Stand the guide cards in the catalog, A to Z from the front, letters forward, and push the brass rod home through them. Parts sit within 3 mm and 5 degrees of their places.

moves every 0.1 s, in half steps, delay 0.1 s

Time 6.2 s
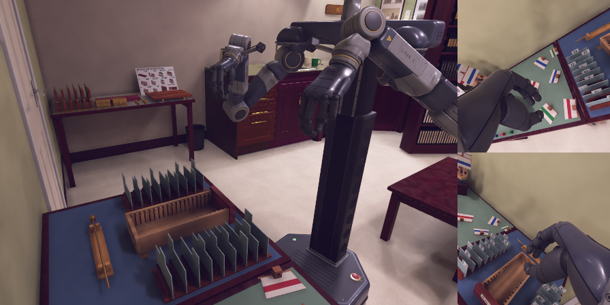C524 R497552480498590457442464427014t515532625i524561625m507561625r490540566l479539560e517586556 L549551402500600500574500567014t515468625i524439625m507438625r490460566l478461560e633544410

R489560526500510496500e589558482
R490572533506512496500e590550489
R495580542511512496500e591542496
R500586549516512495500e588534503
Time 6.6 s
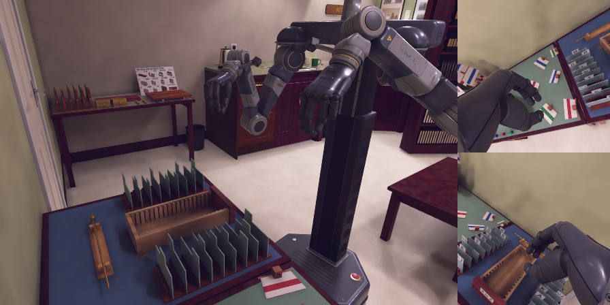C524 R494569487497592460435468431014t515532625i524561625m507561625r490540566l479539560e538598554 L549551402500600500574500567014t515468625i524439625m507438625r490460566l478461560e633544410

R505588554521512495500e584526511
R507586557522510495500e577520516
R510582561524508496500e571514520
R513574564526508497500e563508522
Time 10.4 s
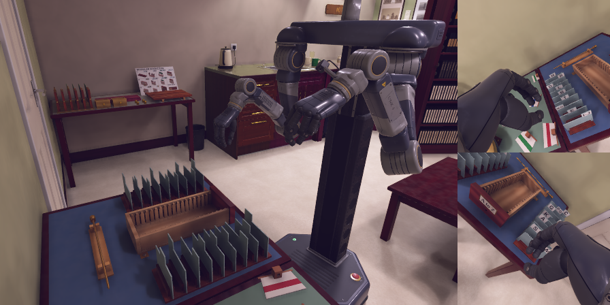C524 R500605519500600500425500433014t515532625i524561625m507561625r490540566l479539560e570603565 L545566416472596505583522551014t515468625i524439625m507438625r490460566l478461560e622587440

L538560510500492500500e506556588
L547564510502490496500e510548588
L554568509502490492500e517540587
L559568512499490488500e522532582
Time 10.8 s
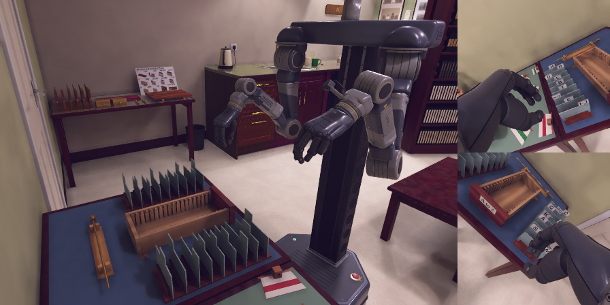C524 R500605519500600500425500433014t515532625i524561625m507561625r490540566l479539560e570603565 L553579417472596504580520557014t515468625i524439625m507438625r490460566l478461560e624599459

L564566512498490486500e526524578
L565564512499490484500e527518572
L564558514500492482500e528512565
L564550514498492481500e528506556
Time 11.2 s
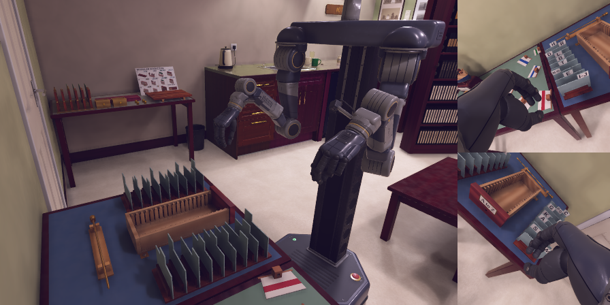C524 R500605519500600500425500433014t515532625i524561625m507561625r490540566l479539560e570603565 L567594420483598502577512563014t515468625i524439625m507438625r490460566l478461560e631603476

L561542512498494481500e525502548
L555536512499496484500e521502539
L544528511498496486500e518500531
L534520508499498488500
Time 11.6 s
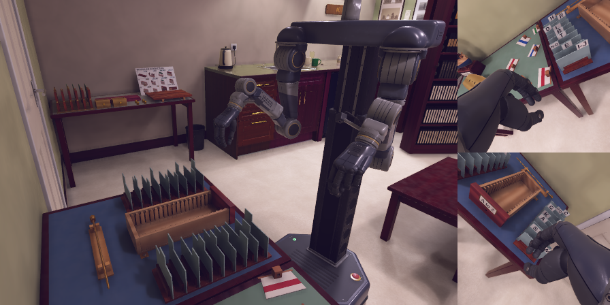C524 R500605519500600500425500433014t515532625i524561625m507561625r490540566l479539560e570603565 L581604423497600500575502566014t515468625i524439625m507438625r490460566l478461560e636603486

L524510505499498493500
L512504504
hold
hold
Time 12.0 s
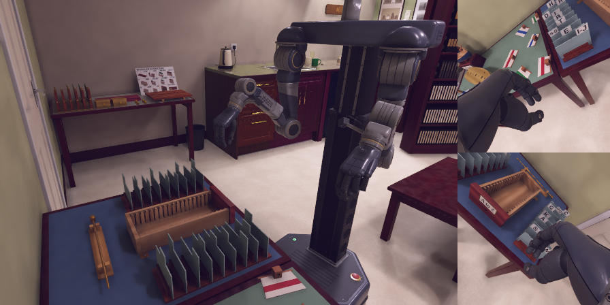C524 R500605519500600500425500433014t515532625i524561625m507561625r490540566l479539560e570603565 L584605423500600500575500567014t515468625i524439625m507438625r490460566l478461560e637603488

hold
hold
hold
L503498504
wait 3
B503500497
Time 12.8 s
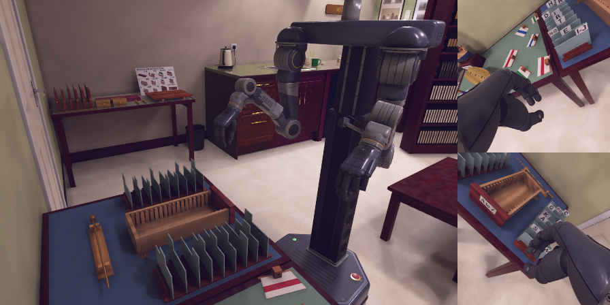C524 R500605519500600500425500433014t515532625i524561625m507561625r490540566l479539560e570603565 L585605423500600500575500567014t515468625i524439625m507438625r490460566l478461560e637603488

B512499488
B526498476
B539497465
B546496459
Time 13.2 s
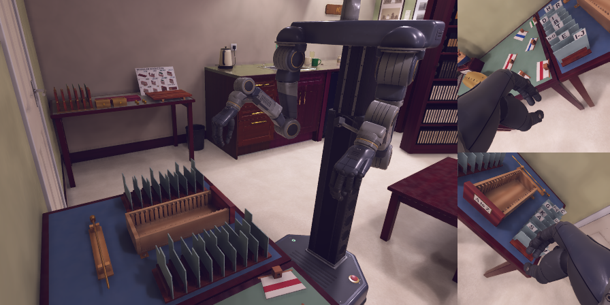C524 R494604521499600500422499437014t515532625i524561625m507561625r490540566l479539560e564603561 L574605421499600499578501563014t515468625i524439625m507438625r490460566l478461560e626603481

R491504496 B547495457
B543495460
B535496468
B522498479
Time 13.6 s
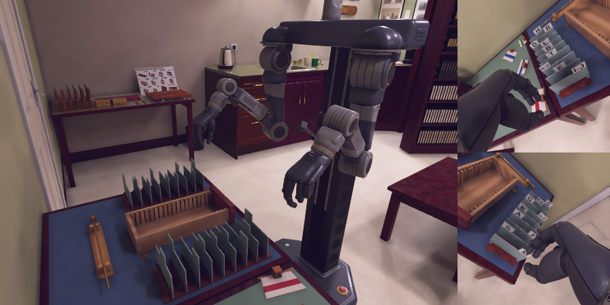C524 R474606523500600501415501448014t515532625i524561625m507561625r490540566l479539560e551603556 L541606415500600500585500552014t515468625i524439625m507438625r490460566l478461560e603603469

hold
hold
hold
L501500498
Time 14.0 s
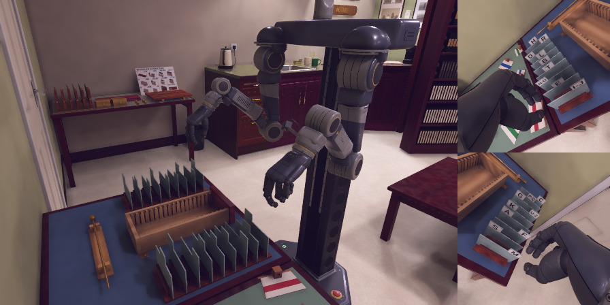C524 R473605525500600500414500450014t515532625i524561625m507561625r490540566l479539560e551603556 L537605415500600500586500550014t515468625i524439625m507438625r490460566l478461560e601603468

hold
hold
hold
hold
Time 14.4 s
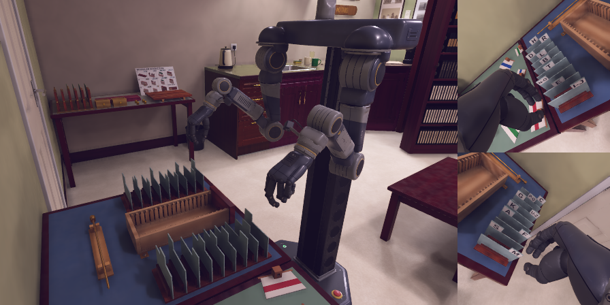C524 R472605525500600500414500450014t515532625i524561625m507561625r490540566l479539560e550603556 L536605414500600500586500550014t515468625i524439625m507438625r490460566l478461560e601603468

hold
hold
R498504499496500498500
R493508496490500497500
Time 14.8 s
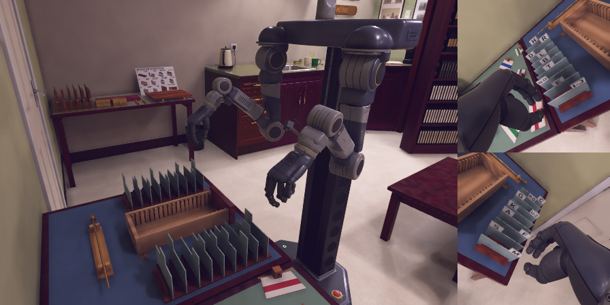C524 R472605525500600500414500450014t515532625i524561625m507561625r490540566l479539560e550603556 L536605415500600500586500550014t515468625i524439625m507438625r490460566l478461560e601603468

R490516493483500494500
R487526491476500490500
R486530488471498490500
R485530490471500490500
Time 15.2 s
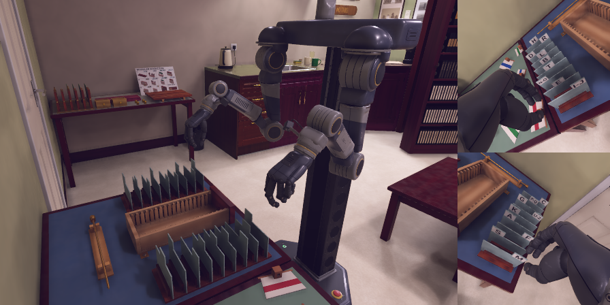C524 R470610522506599485414498450014t515532625i524561625m507561625r490540566l479539560e551603555 L536605415500600500586500550014t515468625i524439625m507438625r490460566l478461560e601603468

R488532492474500489500
R489534495479500492500
R493544496488500496500
R497552496
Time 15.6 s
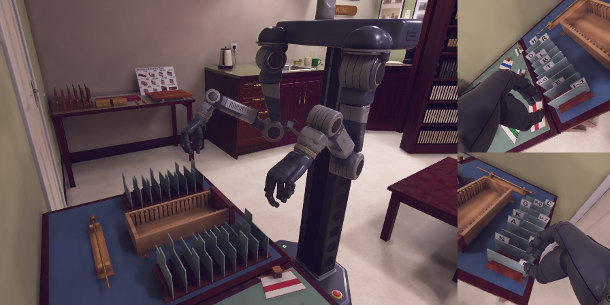C524 R467617520513594468414495450014t515532625i524561625m507561625r490540566l479539560e552603555 L536605415500600500586500550014t515468625i524439625m507438625r490460566l478461560e601603468

R501546498
R502532501
R502518501
hold
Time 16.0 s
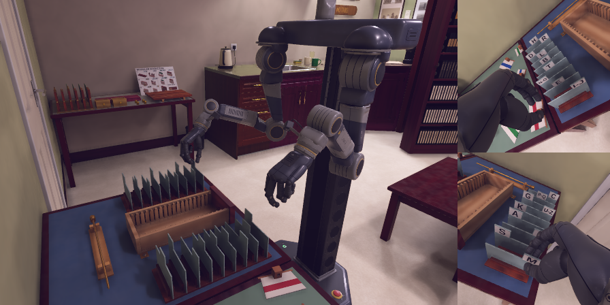C524 R466627520513594468414495450014t515532625i524561625m507561625r490540566l479539560e555603556 L536605415500600500586500550014t515468625i524439625m507438625r490460566l478461560e601603468

hold
hold
Rt500506500i500495500m500495500
hold
Rt500506500i500495500m500495500
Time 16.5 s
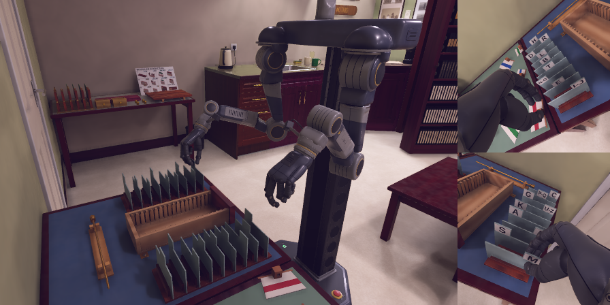C524 R466627519513594468414495450007t515536625i524558626m507558625r490540566l479539560e555603556 L536605415500600500586500550014t515468625i524439625m507438625r490460566l478461560e601603468

Rt500505500i500494500m500495500
Rt500505500i500495500m500495500
Rt500501499i500498499m500499499
Rt501508497i499498498m499498498r500500499l500500499
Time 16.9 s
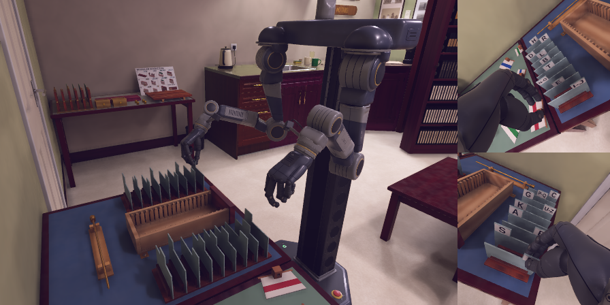C524 R466627519513594468414495450000t515538625i524554626m507554626r490540566l479539560e555603556 L536605415500600500586500550014t515468625i524439625m507438625r490460566l478461560e601603468

Rt501514495i498495498m499496497r500500497l500500497
Rt502516494i498493498m499494497
Ri498493497m500493497r500500497l501500497
Ri498492497m500492497r500500497l501501497
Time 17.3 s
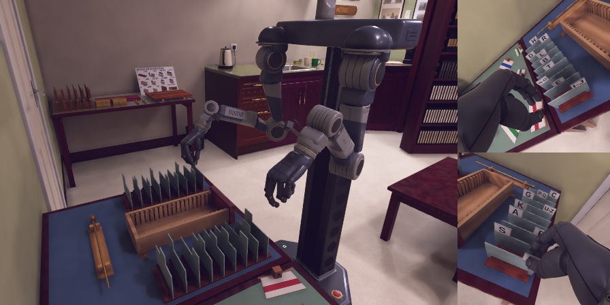C524 R466627519513594468414495450000t515541624i523554626m506554625r490540563l479539557e555603556 L536605415500600500586500550014t515468625i524439625m507438625r490460566l478461560e601603468

R500498500r500500497
Rr500500497l500500498
Rr500500497l500500498
hold
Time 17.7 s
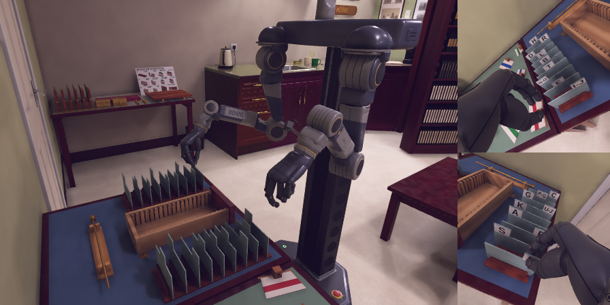C524 R466627519513594468414495450000t515541624i523554626m507553625r491540559l479540553e555603556 L536605415500600500586500550014t515468625i524439625m507438625r490460566l478461560e601603468

hold
R502496501i499492497r499501498l500501499
R500490500
R500478500
R500464500t501515494r500501499l500501499
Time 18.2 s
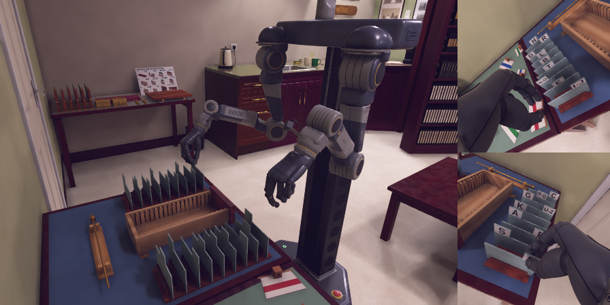C524 R466625519513594468414495450000t515541624i524554626m507554625r490541557l479541552e554603556 L536605415500600500586500550014t515468625i524439625m507438625r490460566l478461560e601603468

R502456501
R502454501
R502464501r500502499
hold
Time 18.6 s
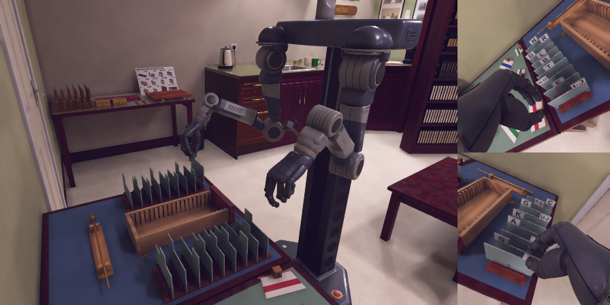C524 R466616519513594468414495450000t515541624i524554625m507554625r490541556l478542551e550603555 L536605415500600500586500550014t515468625i524439625m507438625r490460566l478461560e601603468

hold
hold
R504484497 L494502508503500504500
R505466494 L485508517508500506500
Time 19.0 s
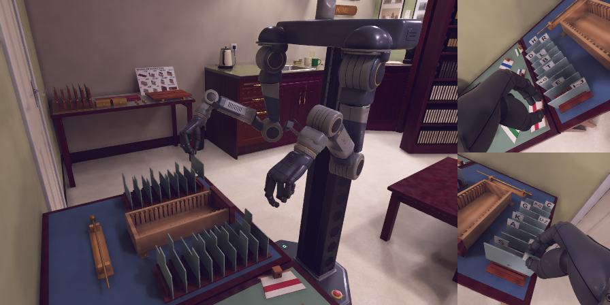C524 R466615519513594468414495450000t515541624i524554625m507554625r490543556l478542551e549603555 L536605415500600500586500550014t515468625i524439625m507438625r490460566l478461560e601603468

R507442486502500501500 L472516529514500512500
R506426474503500504500 L459520538521502517500
R501430453 L451526545524502519500
R493446434502500501500 L450532547524500519500
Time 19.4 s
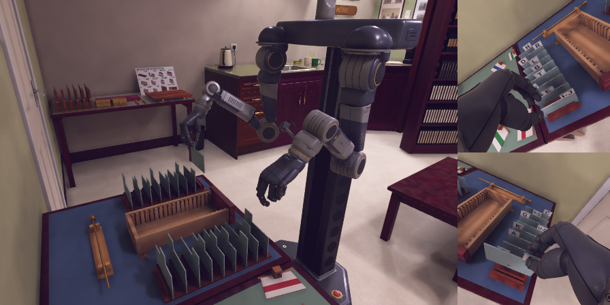C524 R467602514511594469414494450000t515541624i524554625m507554625r490543556l478542551e540603553 L528609422490599513587502550014t515468625i524439625m507438625r490460566l478461560e604603470

R483466418504500502500 L458536539521500517500
R475484407 L471538528515500514500
R473494402501500503500 L484546514509500509500
R473498402501502503500 L493552505
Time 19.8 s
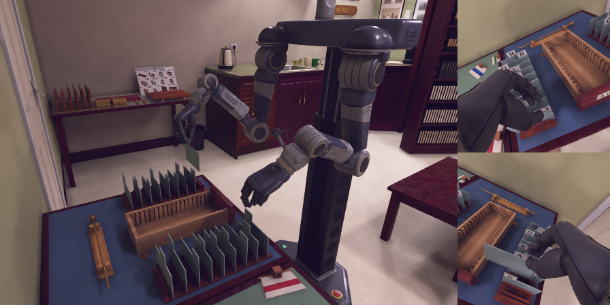C524 R461596493510595471414494450000t515541624i524554625m507554625r490543556l478542551e528601547 L518619430479594527586505550014t515468625i524439625m507438625r490460566l478461560e608602473

R470498403503502504500 L499546502
R470498403 L502532501
R470500403501500503500 L502516501
R471502405501500503500 L502504501
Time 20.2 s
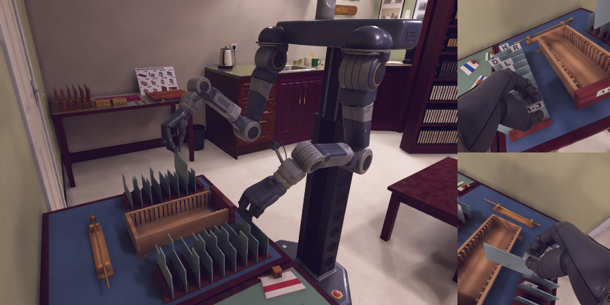C524 R455595471509596473413494450000t515541624i524554625m507554625r490543556l478542551e518597538 L518627430478594527586505550014t515468625i524439625m507438625r490460566l478461560e610601475

R475512412503500504500
R480526423
R489544441
R495556460499502502500
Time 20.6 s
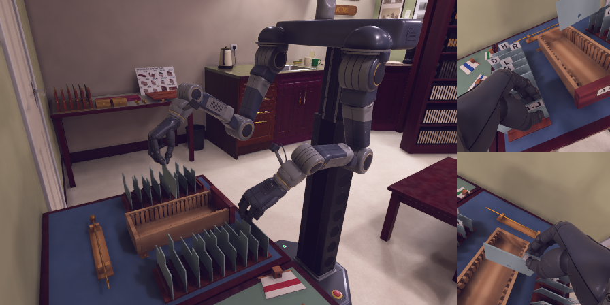C524 R450600455508597475414494450000t515541624i524554625m507554625r490543556l478542551e514592530 L518627430478594527586505550014t515468625i524439625m507438625r490460566l478461560e611601475

R502558479
R504552491
R504540496
R504524496
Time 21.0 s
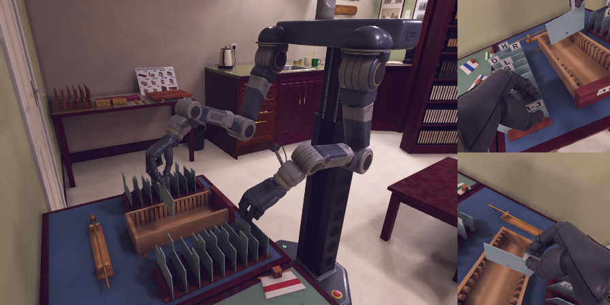C524 R450612450507597475413494451000t515541624i524554625m507554625r490543556l478542551e516594531 L518627430478594527586506550014t515468625i524439625m507438625r490460566l478461560e611601475

R505512498
hold
hold
hold
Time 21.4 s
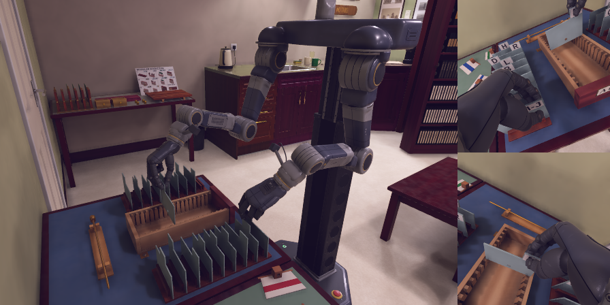C524 R451614449507596475413493451000t515541624i524554625m507554625r490543556l478542551e517594532 L518627430478594527586505550014t515468625i524439625m507438625r490460566l478461560e611601475

R502498501496500498500 Lt500495500i500504500m500504500
R503500499494500499500 L500498500i500505500m500505500
R500504504490500497500 Lt500495500i500505500m500505500
R497508510489500495500 Lt500495500i500505500m500505500
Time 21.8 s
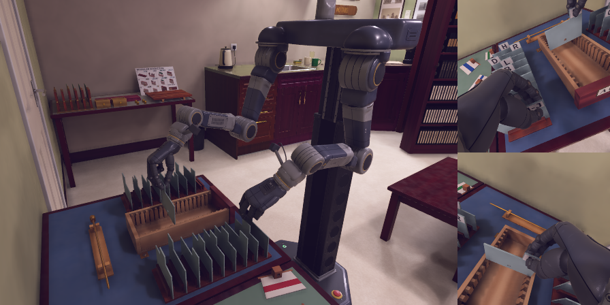C524 R451615449508595471413492451000t515541624i524554625m507554625r490543556l478542551e518595533 L518627430478594527586506550005t515463625i524443625m507443625r490460566l478461560e610601475

R496510512493500496500t501514495m499493496 Lt500495500i500505500m500505500
R497510510496500498500 Lt500495500i500505500m500505500
R499506506 L500500500t500496498i499502499m499502499l501500499
Lt501489496i499504498m499504497r500500498l501499498
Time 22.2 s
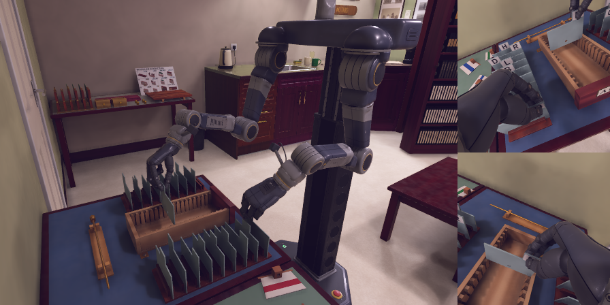C524 R450617450510594467413493451000t515540624i524553625m506553625r490543556l478542551e519596534 L518627430478594527586506550000t515461625i524447626m506446626r490459566l479461560e610601475

Lt502484493i498506497m499506496r500500497l501500497
Lt502484494i498507497r500500497l501500497
R502500501 L501498503i498508497m500507496r500500497
R502514501 L501492503r500500497l500500497
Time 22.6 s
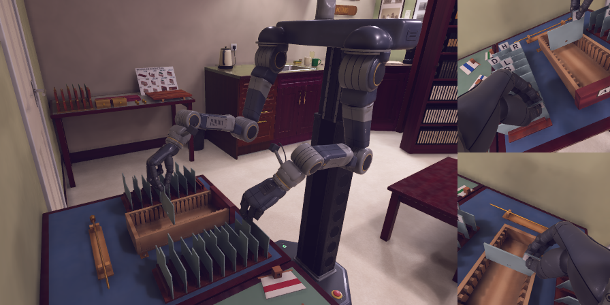C524 R450617450510594467413493452000t515540624i524553625m506553625r490543556l478542551e519596534 L518627430478594527586505550000t515460624i523447625m507447625r490460562l479461556e610601475

R502528501 L502486501r500500497
R502536501 L500472500m499507497r500500497l500500498
R502538501 L500460500r500499497l500499498
R502530501 L502454501
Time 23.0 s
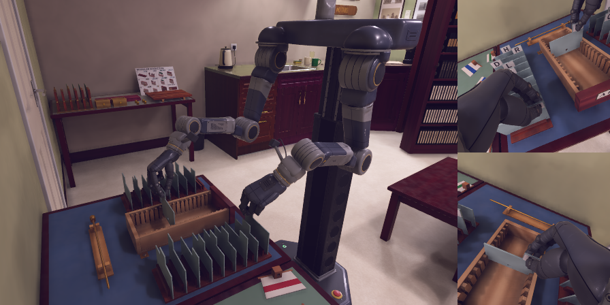C524 R450625450511594467413493451000t515540624i524553625m506553625r490543556l478542551e520597536 L517620430478594527586506550000t515460624i524447625m507447625r490459558l479460553e609602474

R502518501 L502456501
R502508501 L502474501r499499498l500499499
hold
L501498503
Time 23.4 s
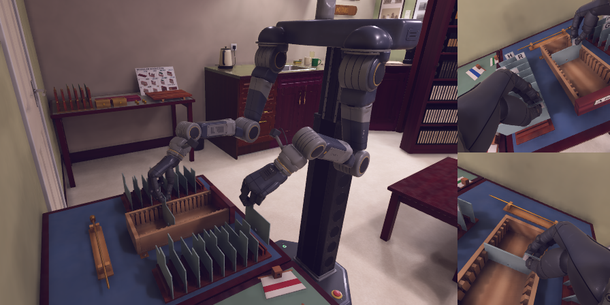C524 R450627450510594467413493451000t515540624i524553625m506553625r490543556l478542551e521597536 L518615430478594527586506550000t515460624i524447625m506447625r490458557l478459552e606602472

Lr500499499l500499499
Rt501511496i499494498m499495497 L502496501
Rt500504499i500498499m500498499 L501488503
Rt500499500i500501500m500501500 L499476506
Rt500498500i500502500m500502500 L495456511502500501500
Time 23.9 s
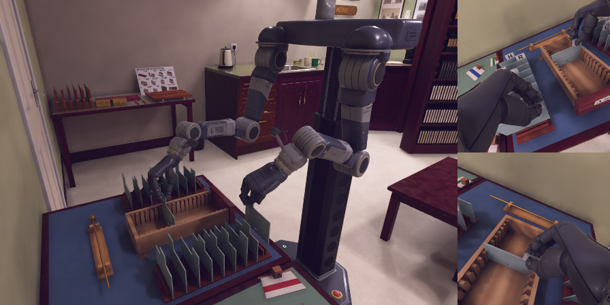C524 R450627450510594467413493451000t515539624i524554625m506554625r490543556l478542551e521597536 L517613431478594527586506550000t515460624i524447625m506447625r490457556l478458551e606603471

R501498503t500497500i500503500m500503500 L490438515
Rt500496500i500504500m500504500 L481436520502500501500
R502494501t500495500i500506500m500505500r500498504l500498504 L469442522504500502500
R502482501t500496500r500499504l500499503 L449454526
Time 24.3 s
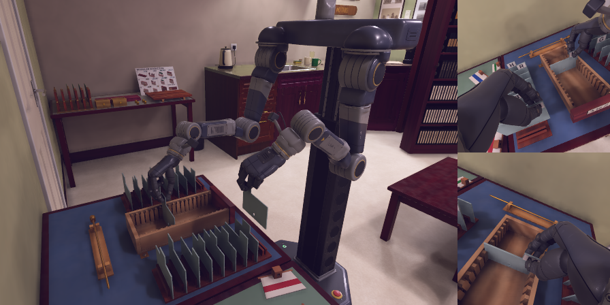C524 R450627450510594467413493451007t515536624i524558625m506558625r490543556l478542551e521597536 L514601434477593528586506550000t515460624i524447625m506447625r490457556l478458551e597603464

R502466501r500498507l501498506 L434470530504500502500
R502454505 L425484530504500502500
R506446514r500499505l501499504 L420494530504500502500
R518456540501498498500r500500502l500500502 L420498530
